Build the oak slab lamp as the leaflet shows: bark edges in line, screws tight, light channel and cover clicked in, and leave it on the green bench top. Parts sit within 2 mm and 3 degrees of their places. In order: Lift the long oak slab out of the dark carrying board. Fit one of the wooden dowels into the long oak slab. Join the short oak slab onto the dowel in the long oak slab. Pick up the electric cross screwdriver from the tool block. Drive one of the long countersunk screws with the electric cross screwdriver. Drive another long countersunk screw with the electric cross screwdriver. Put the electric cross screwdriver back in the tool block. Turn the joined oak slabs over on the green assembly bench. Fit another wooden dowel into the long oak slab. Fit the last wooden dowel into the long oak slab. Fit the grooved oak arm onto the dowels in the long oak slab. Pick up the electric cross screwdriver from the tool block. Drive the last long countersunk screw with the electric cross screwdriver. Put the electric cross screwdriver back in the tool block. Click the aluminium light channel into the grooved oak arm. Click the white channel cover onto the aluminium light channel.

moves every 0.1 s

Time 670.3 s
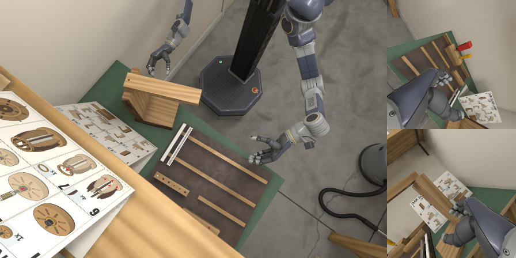C577 R462769382508524403400500492052t515513624i521580625m504580625r487581622l472583609e493770510 L560735285402517509496438578083t515502624i521404625m504405625r487404622l472403606e633756362

L536505468483494495500
L535505468483494496500
L534505469483493496500
L534505468483492496500e503502504
L534506468483491497500e502502503
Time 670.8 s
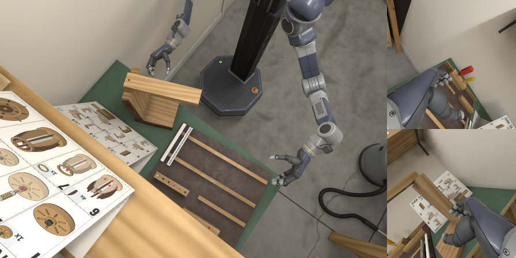C577 R462769382508524403400500492052t515513624i521580625m504580625r487581622l472583609e493770510 L579739266404525491482466592083t515502624i521404625m504405625r487404622l472403606e634757364

L534506468484491497500
L532506469484490497500
L528506471485490497500
L525506475488491497500
L519503481491493498500
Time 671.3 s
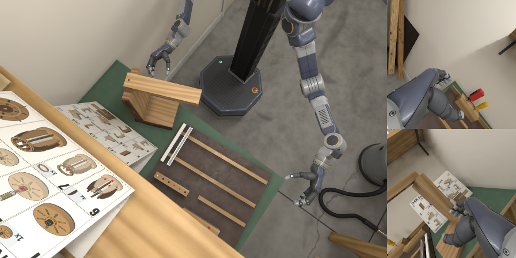C577 R462769382508524403400500492052t515513624i521580625m504580625r487581622l472583609e493770510 L596743249409526468465494594083t515502624i521404625m504405625r487404622l472403606e632758363

L512501488493496499500
L506500494
L502500499499499500500
hold
L500499502500499500500
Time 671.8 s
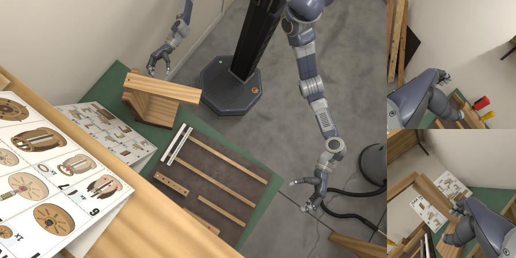C577 R462769382508524403400500492052t515513624i521580625m504580625r487581622l472583609e493770510 L600744245410524463462500592083t515502624i521404625m504405625r487404622l472403606e631758362

hold
hold
B503504494
B511514481
B520526465
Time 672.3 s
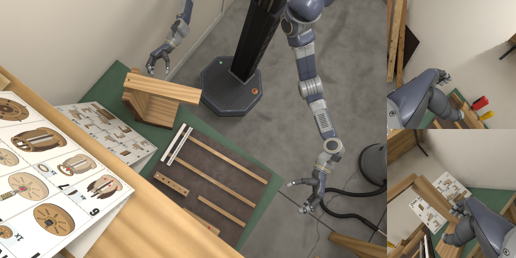C577 R460769383505524403400500494052t515513624i521580625m504580625r487581622l472583609e495770509 L595742243410524464463501593083t515502624i521404625m504405625r487404622l472403606e629758358

B528535452
B534541443
B537544439
B535543441
B530537448
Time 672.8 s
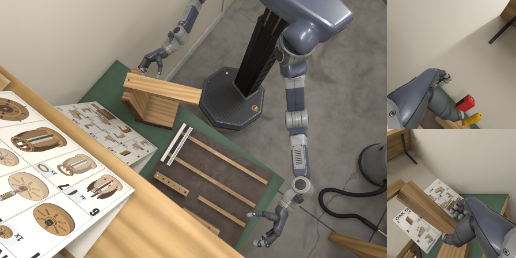C577 R449769379485525404401500515052t515513624i521580625m504580625r487581622l472583609e509770497 L552744213404525484483500599083t515502624i521404625m504405625r487404622l472403606e609758321

B523528460
B514517475
hold
hold
hold
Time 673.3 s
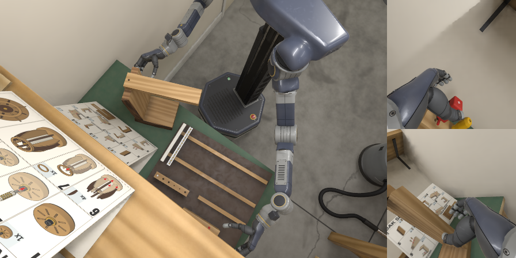C577 R445769380478524406403500523052t515513624i521580625m504580625r487581622l472583609e515770492 L534743206403525492492500600083t515502624i521404625m504405625r487404622l472403606e600758309

hold
hold
hold
hold
hold
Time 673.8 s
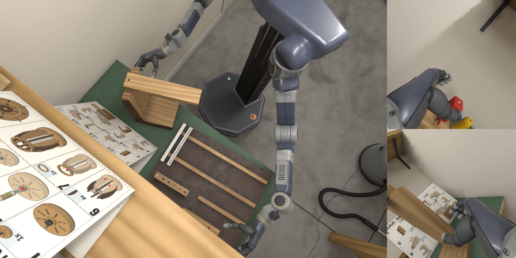C577 R445769379478525406403500523052t515513624i521580625m504580625r487581622l472583609e514770492 L534744206403525492491500600083t515502624i521404625m504405625r487404622l472403606e600758309

hold
hold
R500501498
R499502495
R498502491
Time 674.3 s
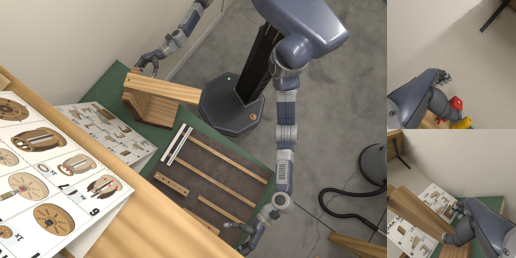C577 R445769379478524406403500523052t515513624i521580625m504580625r487581622l472583609e514771490 L534744206403525492491500600083t515502624i521404625m504405625r487404622l472403606e600758309

R496503488
R496504485
R496505482
R496505481
R495505482
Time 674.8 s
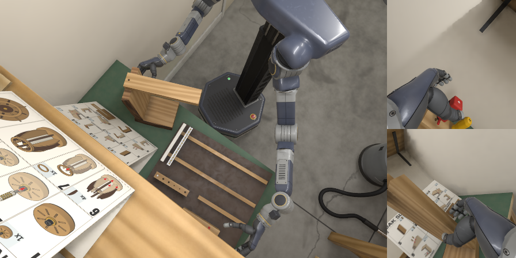C577 R442772369478525406403500523052t515513624i521580625m504580625r487581622l472583609e512775480 L534744206403525492491500600083t515502624i521404625m504405625r487404622l472403606e600758309

R496504483e493504481
R497504483e492503483
R496503485
R497503488
R498502493
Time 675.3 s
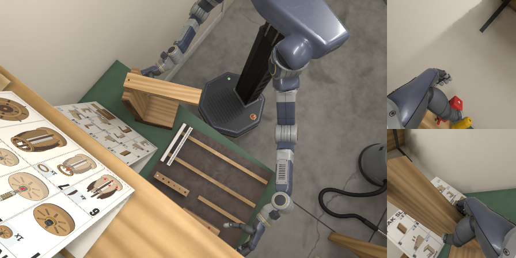C577 R440774360478524406403500523052t515513624i521580625m504580625r487581622l472583609e508777472 L534744206403525492491500600083t515502624i521404625m504405625r487404622l472403606e600758309

R499501496
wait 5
R500499502
hold
hold
hold
Rt500505500i500495500m500495500r500495500l500495500
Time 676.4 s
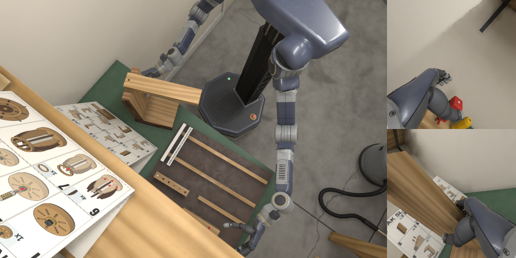C577 R439775359478524406403500523052t515513624i521580625m504580625r487581622l472583609e508777471 L534744206403525492491500600083t515502624i521404625m504405625r487404622l472403606e600758309

hold
Rt500505500i500495500m500495500r500495500l500495500
Rt500504500i500495500m500495500r500495500l501495500
Rt500504500i500495500m500495500r500495500l501495500
Rt500504500i500495500m500495500r500495500l500495500
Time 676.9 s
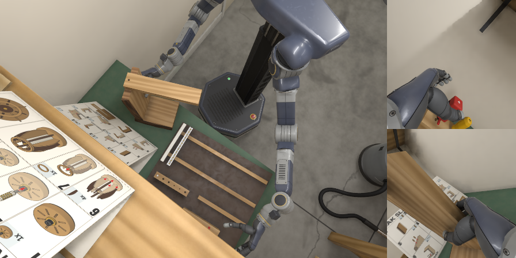C577 R439775359478524406403500523038t515520624i521573625m504572625r487573622l473575609e508777471 L534744206403525492491500600083t515502624i521404625m504405625r487404622l472403606e600758309

Rt500504500i500495500m500495500r500495500l500495500
Rt500504500i500495500m500495500r500495500l500495500
Rt500504500i500495500m500495500r500495500l500495500
Rt500504500i500495500m500495500r500495500l500495500
Rt500502500i500495500m500495500r500495500l500495500
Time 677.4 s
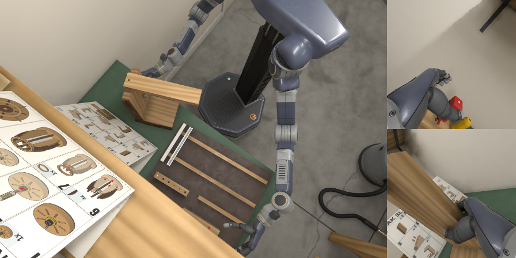C577 R439775359478524406403500523026t515525625i521566625m504566625r487565622l472567609e508777471 L534744206403525492491500600083t515502624i521404625m504405625r487404622l472403606e600758309

Rt500506498i500497499m500499499r500497500l500495500
Rt501520494i500492497m500496498r500497499
Rt503532489i500486495m500493497r500495498
Rt504535486i499483494m500491496l501497499
Ri499483494m500491496r501495498
Rt504534486i499482494m501490496
hold
Rl500498500
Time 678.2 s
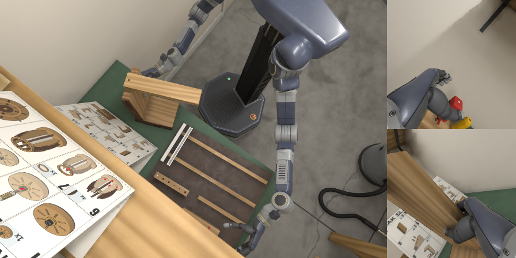C577 R439775359478524406403499523022t515527624i521564625m504564625r488564622l472564609e508777471 L534744206403525492491500600083t515502624i521404625m504405625r487404622l472403606e600758309

L499500501
L497502501
L493506501
Rl501497499 L488511500
L484514499
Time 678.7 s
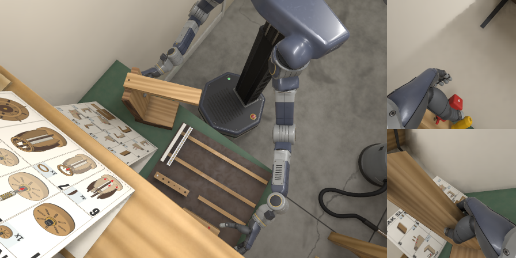C577 R439775359478524406403500523022t515527624i521564625m505564625r488564622l472564609e508777471 L530747206403524492492500600083t515502624i521404625m504405625r487404622l472403606e598758309

L482515499
L481516500
L481514500
L482513500
L483512500
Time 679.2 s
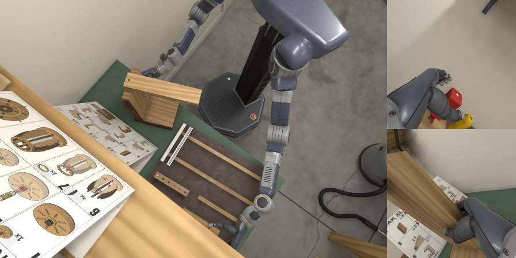C577 R439775359478524406403500523022t515527624i521564625m505564625r488564622l472564609e508777471 L519756205403525492492500600083t515502624i521404625m504405625r487404622l472403606e592759308

L483511501500500500500
L483510501
L485510500
L486509500
L488508501
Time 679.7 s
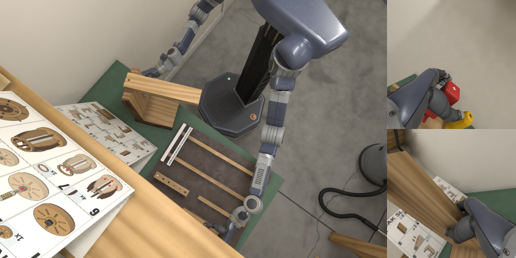C577 R439775359478524406403500523022t515527624i521564625m505564625r488564622l472564609e508777471 L511762204403524492492500600083t515502624i521404625m504405625r487404622l472403606e586759307

L490508501
L492508501
L493506501
L495504501
L497502501
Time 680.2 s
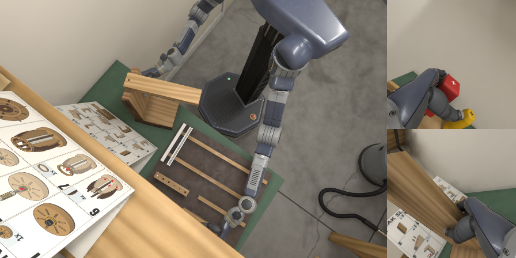C577 R439775359478524406403500523022t515527624i521564625m505564625r488564622l472564609e508777471 L507766204403524492492500600083t515502624i521404625m504405625r487404622l472403606e582758307

L498500502
hold
hold
L501499501
hold
hold
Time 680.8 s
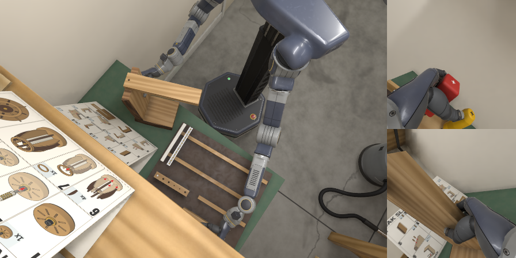C577 R439775359478524406403500523022t515527624i521564625m505564625r488564622l472564609e508777471 L506766204403524492492500600083t515502624i521404625m504405625r487404622l472403606e581758307

hold
hold
L500498503
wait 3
Lt500493500i500506500m500506500r500505500l500503501
hold
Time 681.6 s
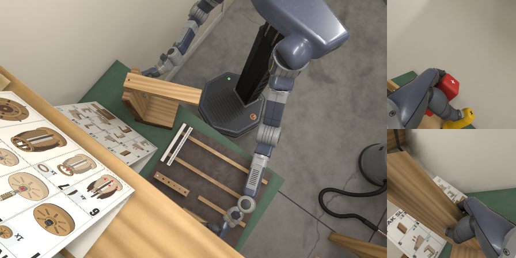C577 R439775359478524406403500523022t515527624i521564625m505564625r488564622l472564609e508777471 L506766204403524492492500600076t515499624i521407625m504407625r487406622l472405607e581758307

Lt500494500i500506500r500505500
Lt500494500i500506500m500505500r500505500l500506502
Lt500494500i500506500m500505500r500505500l501511502
Lt500494500i500506500m500505500r500505500
Lt500495500i500506500m500505500r500505500l500507501
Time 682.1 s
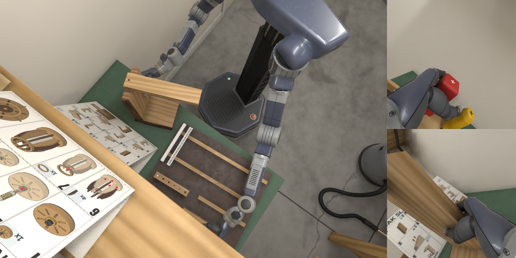C577 R439775359478524406403500523022t515527624i521564625m505564625r488564622l472564609e508777471 L506766204403524492492500600059t515490624i521416625m504415625r487414622l473416609e581758307

Lt500495500i500505500m500505500r500505500l500505500
Li501505500m500505500r500505500l500505500
Rm500491497l501498500 Lt500496500i501505500m500505500r500505500l500504500
Lt500496500i500505500m500504500r500505500l500505500
Lt500496500i500505500m500504500r500505500l500505500
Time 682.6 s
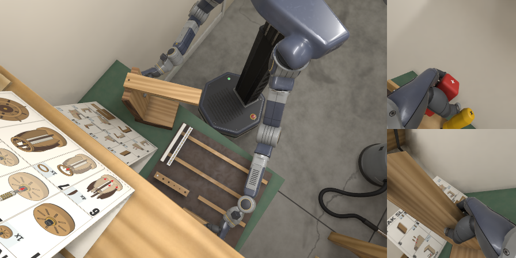C577 R439775359478524406403500523022t515527624i521564625m504564625r488564622l473564609e508777471 L506766204403524492492500600045t515484624i521424625m504422625r487421622l473424609e581758307

Lt500496500i500504500m500504500r500505500l500505500
Lt500496500i500504500m500504500r500505500l500505500
Lt500496500i500504500m500504500r500505500l500505500
Li500504500m500504500r500505500l500499500
Lt500502500i500504500m500504500r500505500l500498500
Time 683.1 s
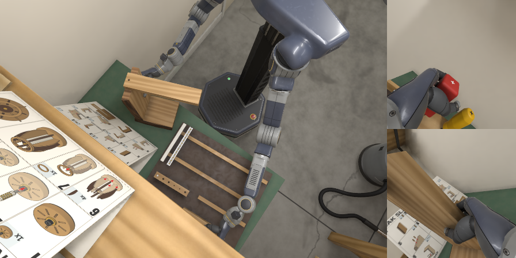C577 R439775359478524406403500523022t515527624i521564625m504564625r488564622l473564609e508777471 L506766204403525492492500600035t515480624i521430625m504429625r487429622l472427609e581758307

Li500504500m500504500r500505500
Li500504500m500504500r500505500
Li500504500m500504500r500505500
Li500504500m500504500r500505500
Li500504500m500504500r500505500
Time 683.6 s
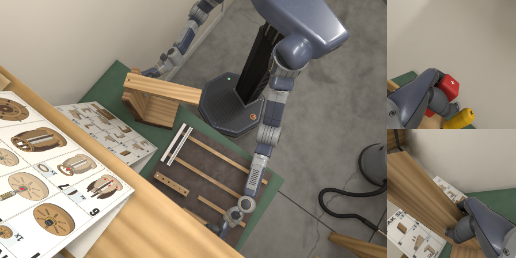C577 R439775359478524406403500523022t515527624i521564625m504564625r488564622l473564609e508777471 L506766204403524492492500600031t515482624i521436625m504435625r487437622l472426609e581758307

Li500499500m500504500r500505500
Lm500504500r500505500
Lm500504500r500505500
Lm500504500r500505500
Lm500504500r500505500
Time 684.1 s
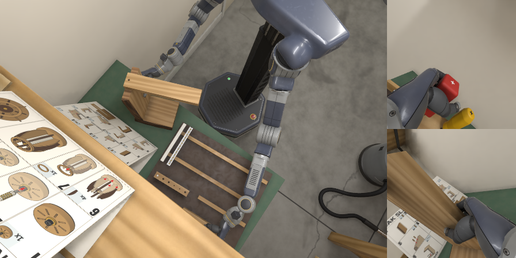C577 R439775359478524406403500523022t515527624i521564625m504564625r488564622l473564609e508777471 L506766204403524492492500600029t515482624i521435625m504441625r487444622l472426609e581758307

Lm500504500r500505500
Lm500504500r500504500
Lm500504500r500500499
Lm500504500
Lt500499500m500504500r500499500
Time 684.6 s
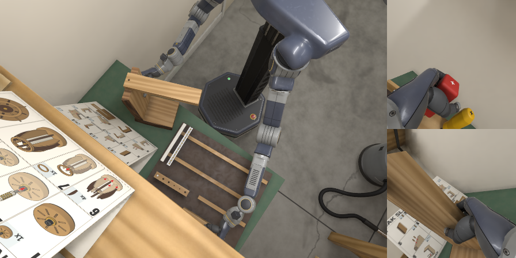C577 R439775359478524406403500523022t515527624i521564625m504564625r488564622l473564609e508777471 L506766204403524492492500600026t515483624i521435625m504447625r487447621l472426609e581758307

Lt500491499i500502499m500500499r500498500
Lt501485498i500506499m500500499r500499500
Lt501481496i499508498m500501498l500501500
Lt501486497r501503499
Rt505533487l500497499 Lt500488498i500508498m500503499l500502500
Lr501504499l501503500
hold
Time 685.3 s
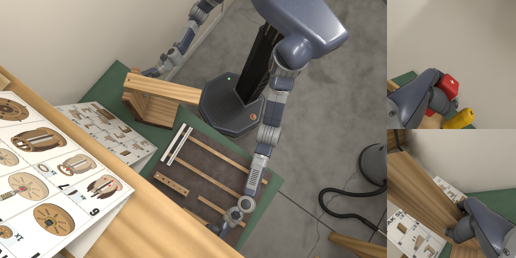C577 R439775359478524406403500523022t515527624i521564625m504564625r488564622l472564609e508777471 L506766204403525492492500600013t516474623i521440624m505450623r488447621l473428609e581758307

Li500505499r500502499
hold
Lt501479494i499508497m500503499r500502499l500502500
Lt502474492i499511497m500504499
Li499511497r500503499l500503500
Lm500503499
L500497501t501477493l500503500
L500494502
L501490502
L501485502
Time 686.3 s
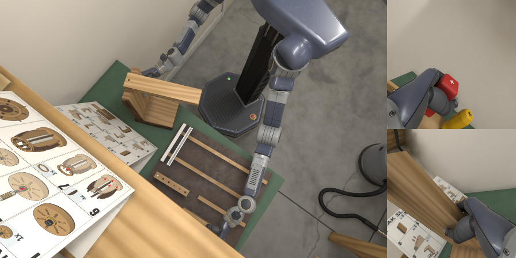C577 R439775359478524406403499523022t515527624i521564625m504564625r488564622l472564609e508777471 L506764204403524492492500600009t516471622i521441624m504453623r487448620l472429609e582758307

L500480502r501503499l501504500e506494494
L501476501e507493493
L501475501e506493494
L501476502e505493494
L501476502e504492494
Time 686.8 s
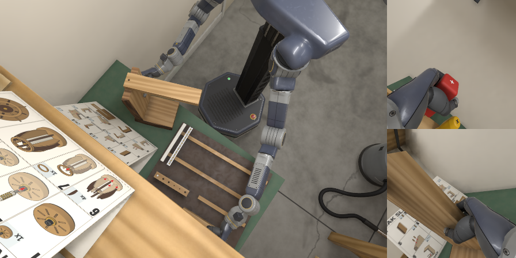C577 R439775359478524406403499523022t515527624i521564625m504564625r488564622l472564609e508777471 L506753204403524492492500600009t516472622i521441623m504453622r488448620l472429609e585756305

L501476502e503492494
L500477502e503493494
L501480501e502493494
L501484501e501494495
L501489502e500495497
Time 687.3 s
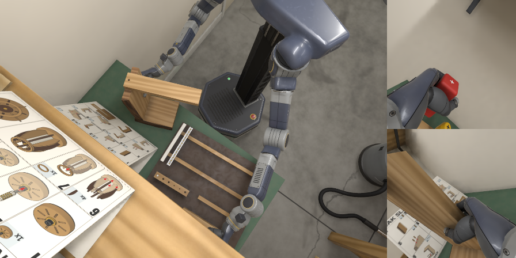C577 R439775359478524406403499523022t516527624i521564625m504564625r488564622l472564609e508777471 L506743204403524492492500600009t516472622i521441623m504453622r488448620l472429609e587752303

L501492502e500497498
Le499498498
L500498502
hold
Lt500477493i500510497m500503498r500501500
L501498502
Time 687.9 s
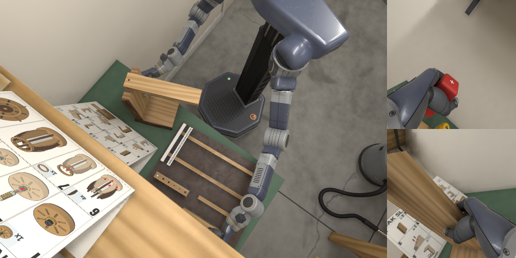C577 R439775359478524406403499523022t516527624i521564625m504564625r488564622l472564609e508777471 L506742204403524492492500600009t516472622i521441623m504454622r488448620l472429609e587752302

L501498503
L499497508500502499500
L497496514499503499500
L493495524499504499500
L489495534499505499500
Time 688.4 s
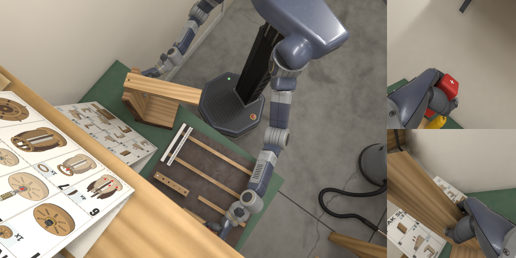C577 R439775359478524406403499523022t516527624i521564625m504564625r488564622l472564609e508777471 L504742211403525497497501600009t516472622i521442623m504454621r488448620l472429609e588754304

L483495542498506499500e505514512
L478495546498506499500e503514512
L472496545498506499500e497512511
L467497543498505499500e491510510
L463498540499504500500e486507508
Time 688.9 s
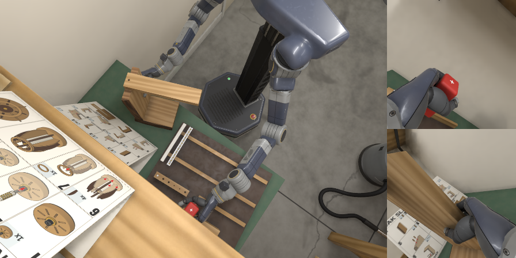C577 R439775359478524406403499523022t516527624i521564625m504564625r488564622l472564609e508777471 L489740234404526505506504600008t516472622i521442623m504454621r488448620l472429609e588762311

L460499537499503500500t500478494i499509498m501501500r500503499e483506507
L459500535499503500500e479504505
L458500534500503500500e477503505
L459500535501503500500e477501505
L460499536501504500500e477500505
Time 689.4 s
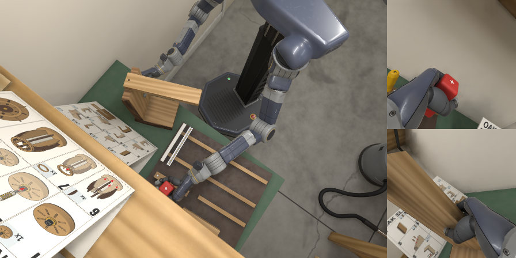C577 R439775359478524406403499523022t516527624i521564625m504564625r488564622l472564609e508777471 L466741253404526510512504599010t516472622i520441624m505453622r487448620l472430609e577765314

L464500535502504500500e479500505
L468502532502504500500e481500505
Rt504533487l502498500 L475506526502504500500e486500505
L482510520501503500500e491501505
L491514511
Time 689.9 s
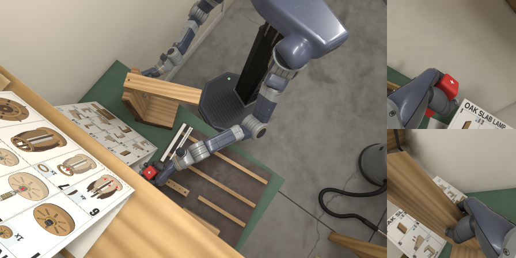C577 R439775359478524406403500523022t516527624i521564625m504564625r488564622l473564609e508777471 L451745267405525517518501598010t516472622i520441624m505453622r487448620l472430609e569765317

L497515506500501500500
L500514502
L501511501
L502507501
L502504501
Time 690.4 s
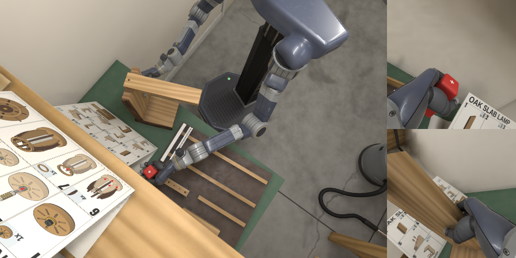C577 R439775359478524406403500523022t515527624i521564625m504564625r488564622l473564609e508777471 L451752267405524518519501598010t516472622i520441624m505453622r487448620l472430609e569767320

L501501501
Rl500498499
hold
hold
L500499501
L500501500
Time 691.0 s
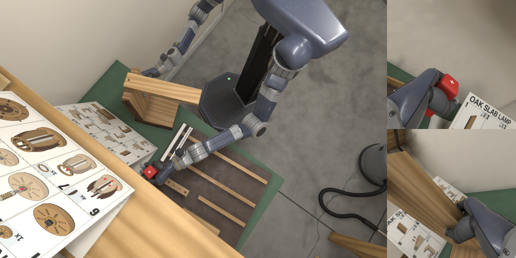C577 R439775359478524406403500523022t515527624i521564625m504564625r488564622l473564609e508777471 L450753267405524518519501598010t516472622i520441624m505453622r487448620l472430609e569767320

hold
hold
Lt499478494i500510496r501502500l501504499
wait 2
L500499502i500507498r500503499
L500500502
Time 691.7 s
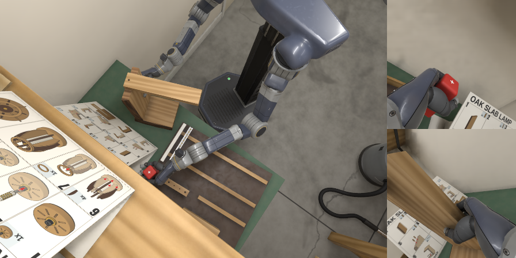C577 R439775359478524406403500523022t515527624i521564625m504564625r488564622l473564609e508777471 L450753267405524518519501598009t515472622i521443622m505453622r488447621l473431609e569767320

L501501502
L501502501
L501502501
L501502501
L501503501
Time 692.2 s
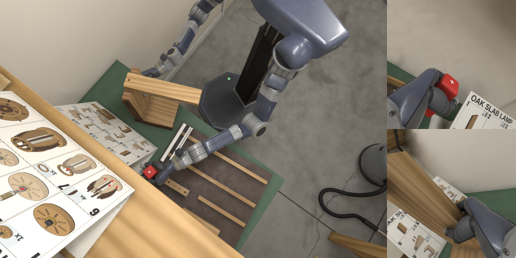C577 R439775359478524406403500523022t515527624i521564625m504564625r488564622l473564609e508777471 L450754267405524518519501598009t515472622i521443622m505453622r487448621l473431608e569767320

L501504501
L501505501
Li500506499m500502499r501504499
hold
Rl500499500
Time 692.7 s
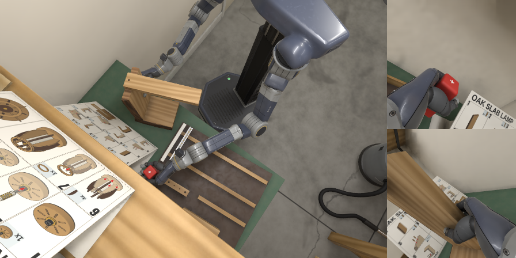C577 R439775359478524406403500523022t515527624i521564625m504564625r488564622l473564609e508777471 L450755267405525518519502598009t516472622i521441623m505454622r488448621l473431608e569767320

hold
hold
L501501501
L501500501
L501498501
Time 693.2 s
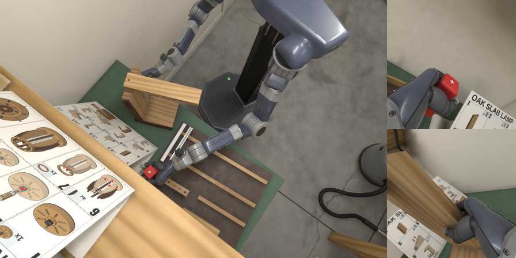C577 R439775359478524406403500523022t515527624i521564625m504564625r488564622l472564609e508777471 L450755267405525518519501598009t516472622i521441623m505454622r488448621l473431608e569767320

L501497501
L501495501
L501494501
L501492501500500500500
L501492502
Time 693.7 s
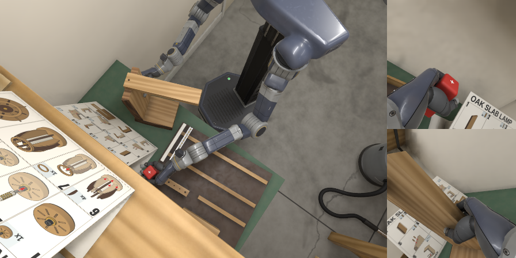C577 R439775359478524406403500523022t515527624i521564625m504564625r488564622l472564609e508777471 L450753267405524518519501598009t515472622i521441623m505454622r488448621l473431608e569767320

L501492502
L501493501
L501493501
L501493501
hold
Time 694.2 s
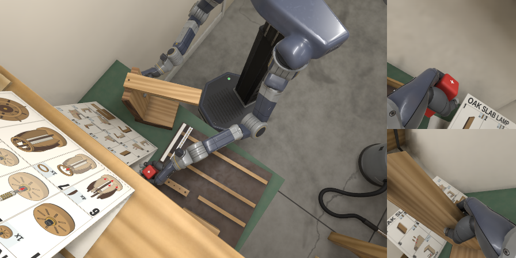C577 R439775359478524406403500523022t515527624i521564625m504564625r488564622l472564609e508777471 L450750267405524518519501598009t515472622i521441623m505454622r488448621l473431608e568767319

L501497501t500479495i500508498r500505498
hold
hold
L500497501t500477494m500501499r501503499
L500495501
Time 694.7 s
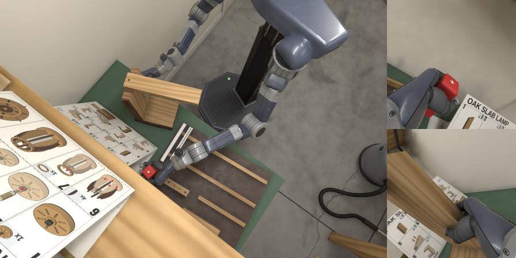C577 R439775359478524406403500523022t515527624i521564625m504564625r488564622l472564609e508777471 L450750267405524518519501598010t515473623i521441623m505454621r488449621l472431608e568766319

L500493501
L501492501
L501490501
L501489502
L500488502
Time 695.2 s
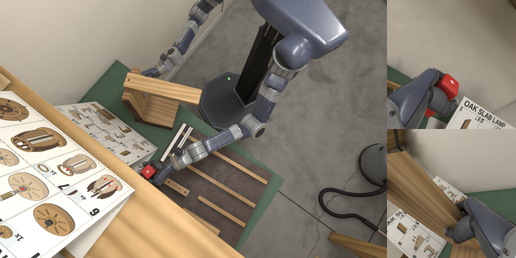C577 R439775359478524406403500523022t515527624i521564625m504564625r488564622l472564609e508777471 L450746267405524518519501598010t515473623i521441623m505454621r488448621l473431608e567766318

L501488502e498495494
L501487501e499494494
L501488501e498495495
L501491501
Li499507498m500500501r500504498
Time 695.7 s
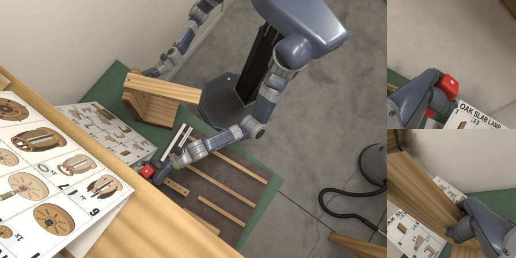C577 R439775359478524406403500523022t515527624i521564625m504564625r488564622l472564609e508777471 L450741267405525518519501598010t515473623i521441623m505454621r488448621l473431608e567764316

hold
hold
Lm500502499r501502499
hold
L501499501
hold
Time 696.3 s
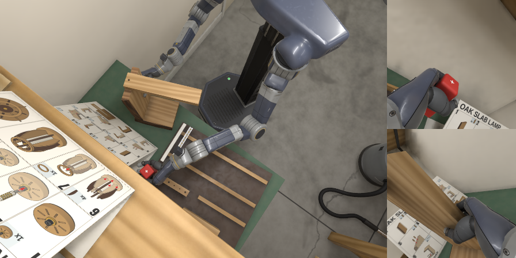C577 R439775359478524406403500523022t515527624i521564625m504564625r488564622l472564609e508777471 L450741267405524518519501598010t515473623i521441623m505453622r488449620l473431608e567764316

L501499501
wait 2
L501502502
L501506502
L501511501
L501515501
